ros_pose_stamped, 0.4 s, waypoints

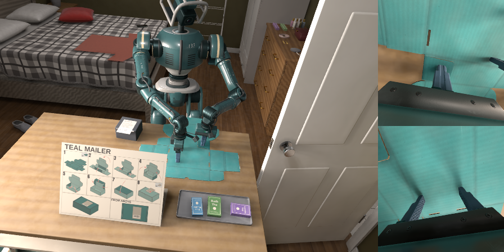R 568 -12 15, 0 0 -100, 99 -13 0, 84. L 492 124 21, -2 -8 -100, -14 -99 8, 0. Base. Camera 1552 -88 973, -78 9 -61, 7 100 7
right_pose: {position: {x: 0.5684, y: -0.0124, z: 0.0147}, orientation: {x: 0.752, y: 0.660, z: 0.000, w: 0.001}}
right_gripper: {position: 0.0839}
left_pose: {position: {x: 0.4918, y: 0.1242, z: 0.0208}, orientation: {x: 0.997, y: -0.070, z: -0.005, w: 0.038}}
left_gripper: {position: 0.0000}
base: {forward: 0.0000, left: 0.0000, turn_left: 0.000}

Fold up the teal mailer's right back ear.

right_pose: {position: {x: 0.5679, y: -0.0120, z: -0.0032}, orientation: {x: 0.753, y: 0.658, z: 0.001, w: 0.000}}
right_gripper: {position: 0.0840}
left_pose: {position: {x: 0.4968, y: 0.1501, z: 0.0620}, orientation: {x: 0.997, y: -0.070, z: -0.007, w: 0.029}}
left_gripper: {position: 0.0500}
